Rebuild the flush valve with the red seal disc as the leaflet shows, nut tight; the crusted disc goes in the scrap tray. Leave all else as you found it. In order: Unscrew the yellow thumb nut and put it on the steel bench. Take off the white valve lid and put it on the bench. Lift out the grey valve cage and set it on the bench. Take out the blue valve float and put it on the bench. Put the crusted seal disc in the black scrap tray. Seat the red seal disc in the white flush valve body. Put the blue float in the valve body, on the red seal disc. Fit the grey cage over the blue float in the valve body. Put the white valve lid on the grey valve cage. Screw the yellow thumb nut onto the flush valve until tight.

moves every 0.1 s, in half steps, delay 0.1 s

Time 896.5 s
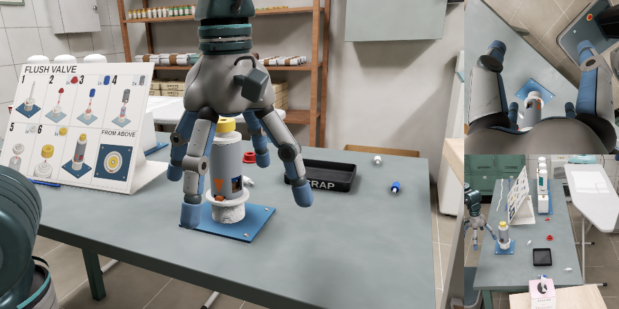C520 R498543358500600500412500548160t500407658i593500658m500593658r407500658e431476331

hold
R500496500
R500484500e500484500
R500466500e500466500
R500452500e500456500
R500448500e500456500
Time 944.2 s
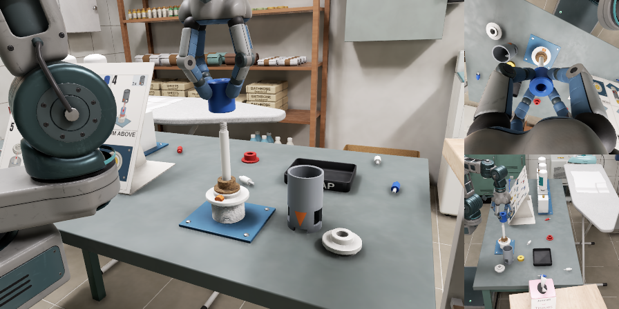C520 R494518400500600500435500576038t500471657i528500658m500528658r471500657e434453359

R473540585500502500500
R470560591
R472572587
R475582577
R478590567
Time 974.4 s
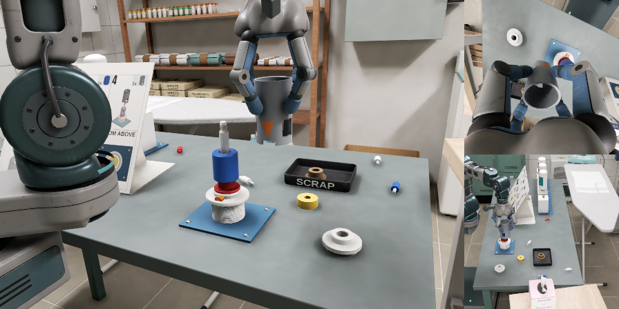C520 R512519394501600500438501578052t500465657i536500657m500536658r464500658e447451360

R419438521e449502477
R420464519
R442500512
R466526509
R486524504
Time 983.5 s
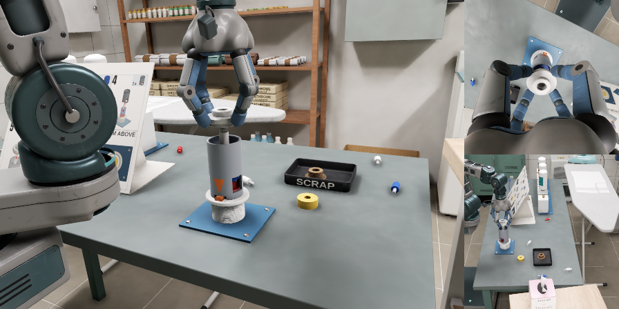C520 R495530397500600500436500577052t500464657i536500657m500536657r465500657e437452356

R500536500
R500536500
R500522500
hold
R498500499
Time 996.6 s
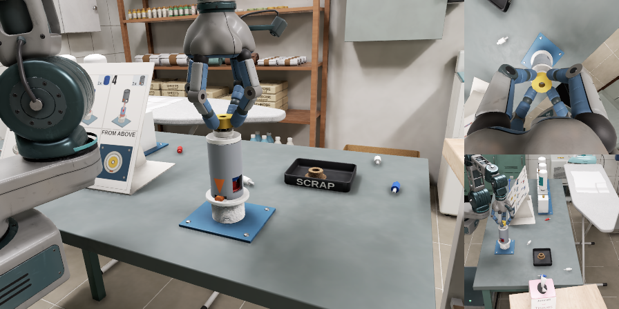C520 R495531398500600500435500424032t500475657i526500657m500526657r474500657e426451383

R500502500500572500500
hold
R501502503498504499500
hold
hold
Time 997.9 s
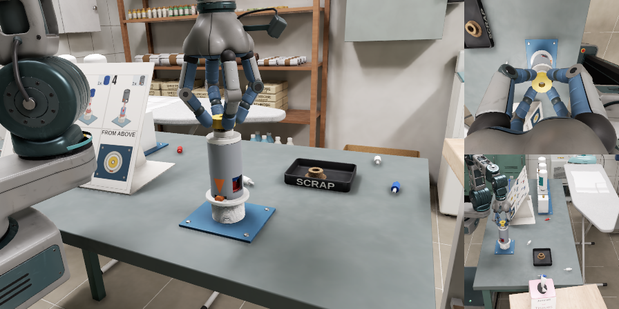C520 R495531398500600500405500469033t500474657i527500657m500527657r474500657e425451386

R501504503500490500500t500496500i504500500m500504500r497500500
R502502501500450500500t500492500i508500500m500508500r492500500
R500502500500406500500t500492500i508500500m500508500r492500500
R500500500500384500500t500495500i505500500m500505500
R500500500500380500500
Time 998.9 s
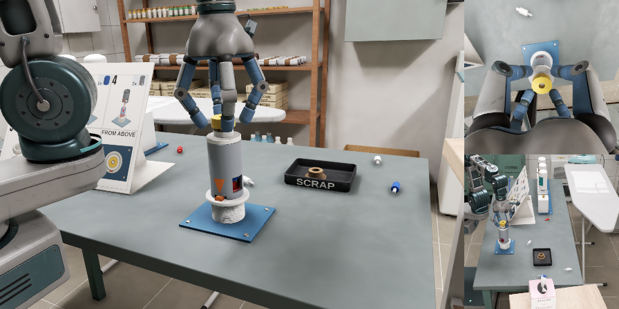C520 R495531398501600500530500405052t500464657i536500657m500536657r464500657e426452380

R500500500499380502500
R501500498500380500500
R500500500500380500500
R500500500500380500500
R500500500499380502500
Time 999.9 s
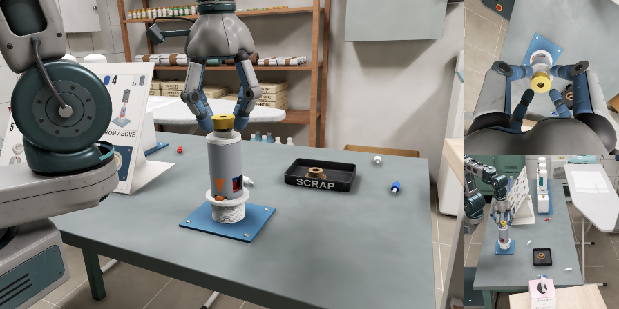C520 R495531398500600500560500580052t500464657i536500657m500536657r464500657e432452365

R500500500500380500500
R501500498500380500500
R500500500500380500500
R500500500500380500500
R500500500500380500500
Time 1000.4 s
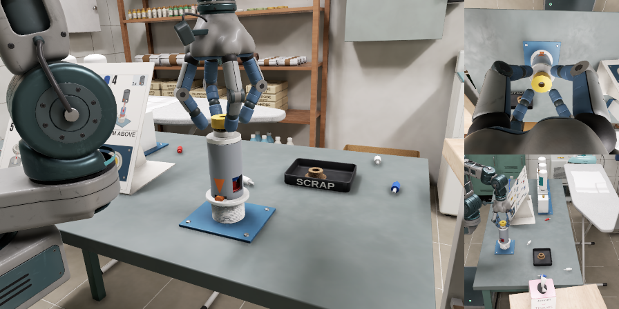C520 R495531398500600500456500590052t500464657i536500657m500536657r464500657e436452358

R500500500500380500500
R500500500500380500500
R500500500500380500500
R500500500500380500500
R500498500500380500500
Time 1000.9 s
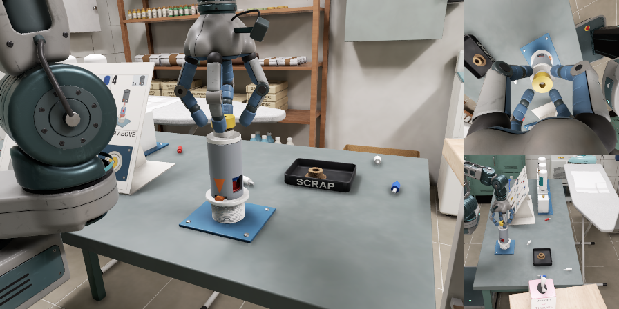C520 R495531398500600500400500502052t500464657i536500657m500536657r464500657e441452352

R500500500500388500500
R500500500500428500500
R500500500500472500500
hold
hold
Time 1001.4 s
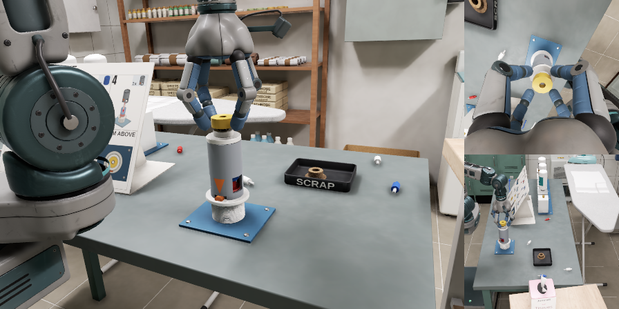C520 R495531398500600499419500441052t500464657i536500657m500536657r464500657e444451350

Rt500506500i494500500m500495500r505500500
R498500499500504500500t500512500i488500500m500489500r511500500
Rt500512500i488500500m500489500r511500500
R500500500t500512500i488500500m500489500r511500500
Rt500502499i498500499m500499499r503500500
R500502500500508500500t500506496i489500495m500490495r508500496
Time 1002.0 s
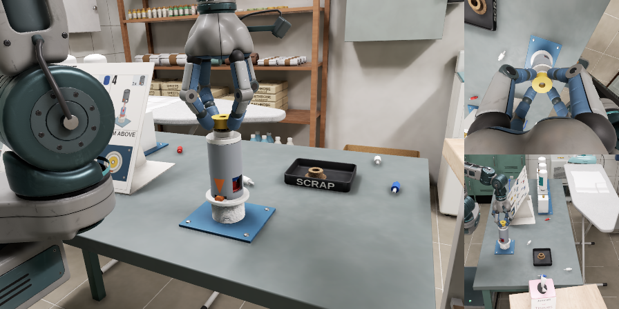C520 R495531398500600499418500443035t500474659i528500659m500529658r473500658e443451350

R500502500500548500500t500512493i481500490m500481491r517500491
R500500500500594500500t500516492i475500487m500476488r522500488
R500500500500616500500i476500488m500477489
R500500500501620498500
R499500502501622498500
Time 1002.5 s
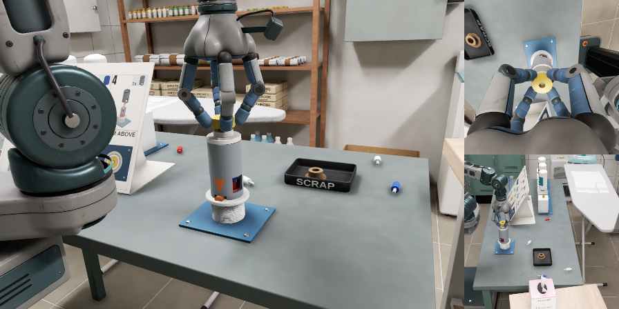C520 R495531398500600500400500494033t500475657i527500658m500527657r474500657e442451352

R499500502500622500500
R499500502500620500500
R499500502500620500500
R499500502500622500500
R499500502500622500500
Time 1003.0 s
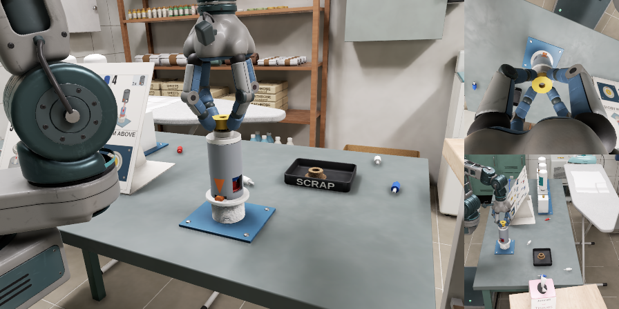C520 R495531397500600500449500586033t500475657i527500658m500527657r474500657e437452356

R500500504500620500500
R500500504500620500500
R501498503500620500500
R501498503500620500500
R501500503500620500500
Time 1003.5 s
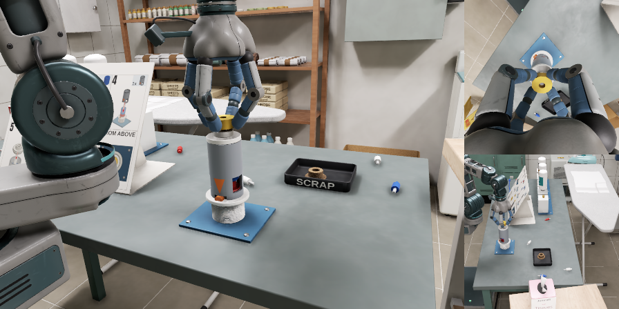C520 R495531397500600500554500584033t500475657i526500658m500527657r474500657e433452363

R501500503500622500500e490500524
R503498504498622499500
R503498504498620499500
R503500504501620498500
R504500502501620498500
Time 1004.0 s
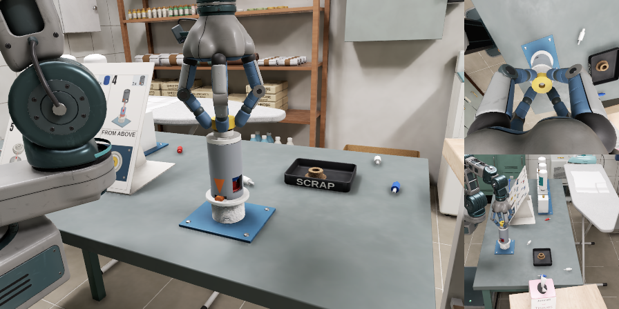C520 R494532398500600500600500491033t500475657i526500657m500527657r474500657e430452371

R504498502500622500500
R504498502500622500500
R502498501500620500500
R502498501500620500500
R502500501500622500500
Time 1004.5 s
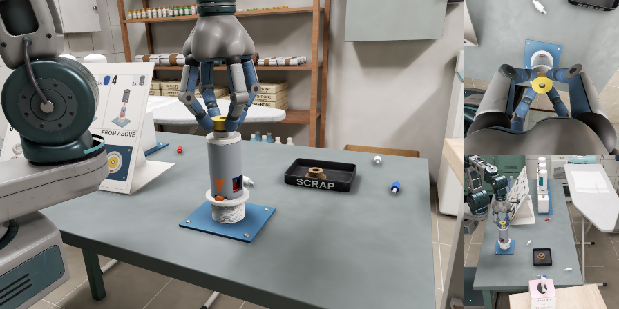C520 R495532398500600500538500407033t500475657i526500657m500527657r474500657e427452378

R502500501498622499500
R502498501498620499500
R500498500500620500500
R500498500501620498500
R500500500500614500500
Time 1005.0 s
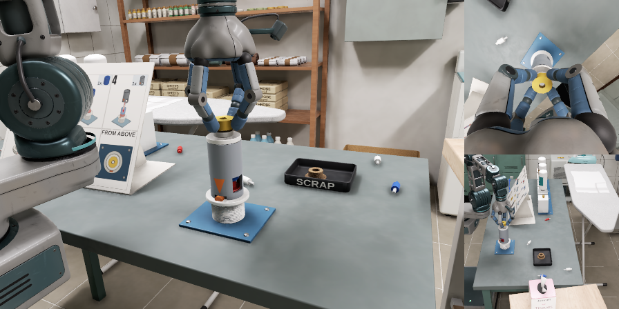C520 R495532398500600500435500424033t500475657i526500657m500527657r474500657e426451384

R500498500500572500500
R500498500500528500500
hold
hold
hold
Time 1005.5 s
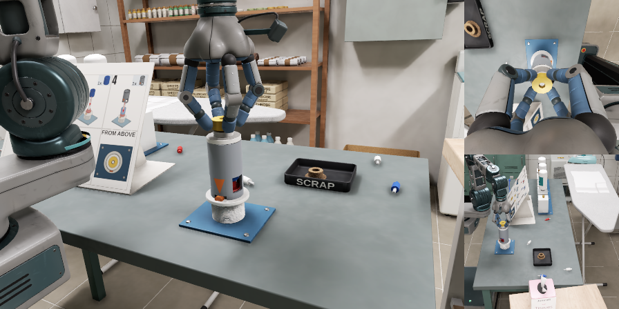C520 R495532398500600500405500469033t500475657i526500657m500527657r474500657e425451387

hold
hold
R499496502
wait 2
R500496500500498500500t500507497i488500495m500488495r511500495
R500496500500496500500t500499500i499500500m500499500r499500500
Rt500498500i502500500m500502500r498500500
R500498500500490500500t500496500i504500500m500504500r496500500
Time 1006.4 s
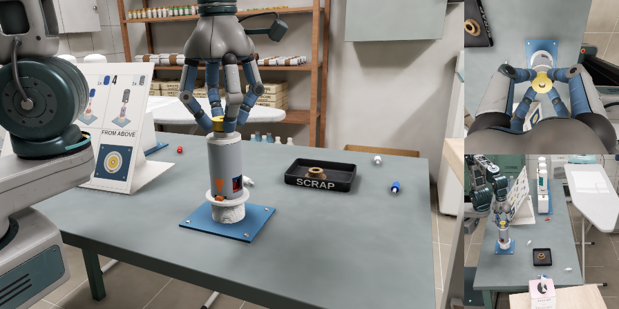C520 R495532398500600500405500468036t500473657i528500658m500529658r472500657e425451387

R500500500500452500500t500492500i508500500m500508500r492500500
R500500500500408500500t500492500i507500499r493500500e501500480
R500500500500384500500t500495500m500504500
R498500499500380500500i501500500
R500500500500380500500
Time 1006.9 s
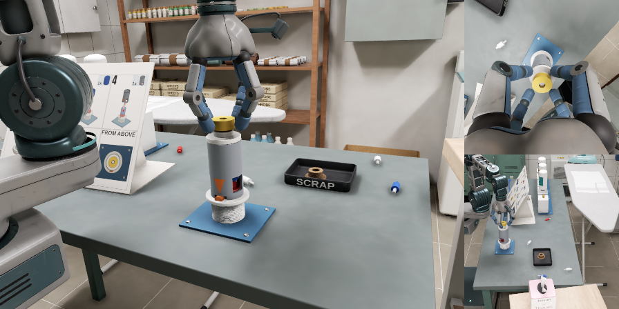C520 R495531398500600500455500411052t500464657i536500657m500536658r465500657e426451383

R500500500500378500500
R501500498502378501500
R500500500502380501500
R500500500499380502500
R500500500500380500500
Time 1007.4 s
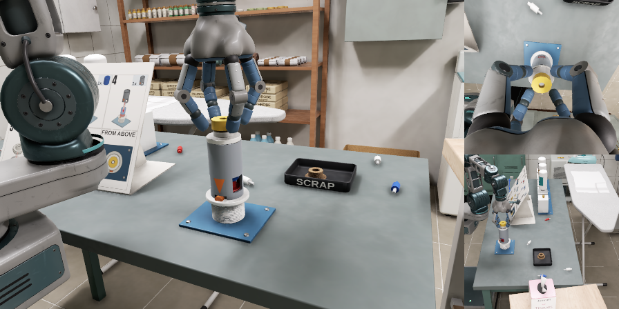C520 R495531398500600500550500413052t500464657i535500658m500536658r464500657e427452378

R500500500500380500500
R500500500500380500500e512502465
R500500500500378500500
R501500498500380500500
R500500500500380500500
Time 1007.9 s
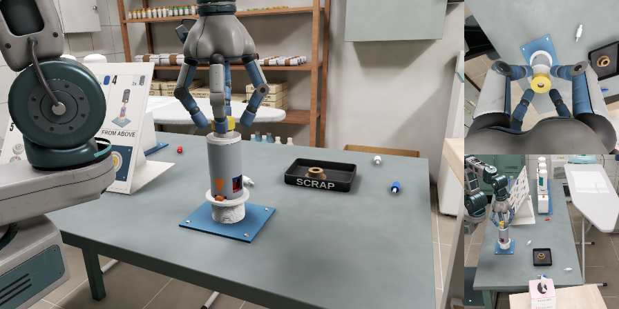C520 R495532398500600500600500505052t500464657i535500658m500536658r464500657e429452370

R499500502500380500500
R500500500500380500500
R500498500500380500500
R500498500500378500500
R500500500500378500500
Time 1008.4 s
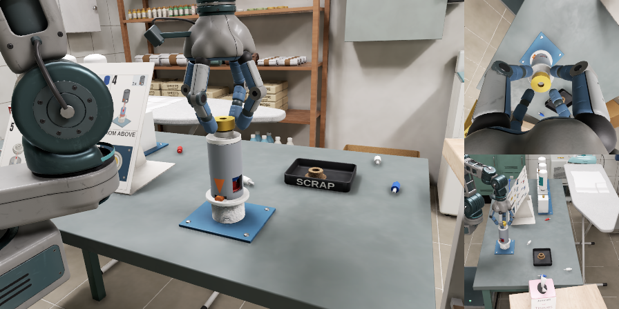C520 R495531398500600500531500595052t500464657i535500658m500536658r464500657e434452361

R500500500500380500500
R500500500500380500500
R500500500500380500500
R500500500500380500500
R500500500500380500500
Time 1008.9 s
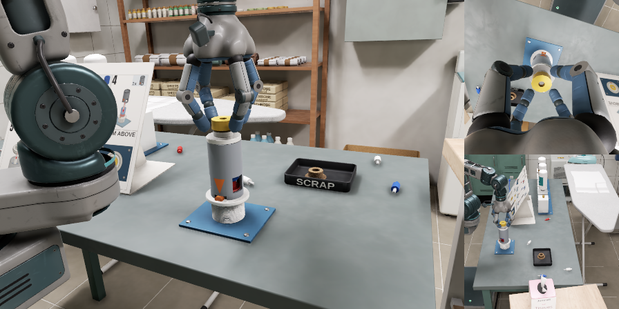C520 R495531398500600500438500578052t500464657i535500658m500536658r464500657e438452356

R500500500500380500500
R500500500500380500500
R500500500501380498500
R500500500501380498500
R501500498500388500500
